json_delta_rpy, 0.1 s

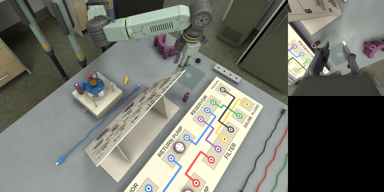R 709 -248 153, -7 -8 -99, -57 82 -3, 41. Base. Camera 687 -773 783, -11 46 -88, 96 28 3

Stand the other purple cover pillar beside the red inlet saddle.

{"arm": {"position": {"x": 14.4, "y": -11.9, "z": -3.7}, "rotation": {"roll": -0.2, "pitch": 0.8, "yaw": 3.8}}}
